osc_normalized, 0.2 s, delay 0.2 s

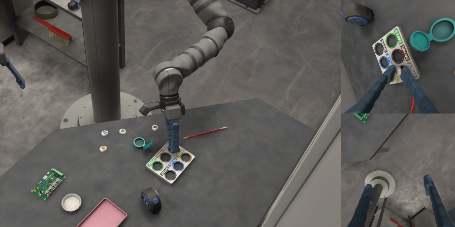R 510 -307 995, 0 0 -100, 19 -98 0, 124. L 660 244 833, 52 9 -85, -83 -15 -53, 15. Camera 1432 63 2048, -60 12 -79, 10 99 7

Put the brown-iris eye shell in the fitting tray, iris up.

[0.000, 0.000, 0.000, 0.000, 0.000, 0.000, -1.00, -0.036, -0.009, 0.017, 0.000, 0.000, 0.000, 0.67]
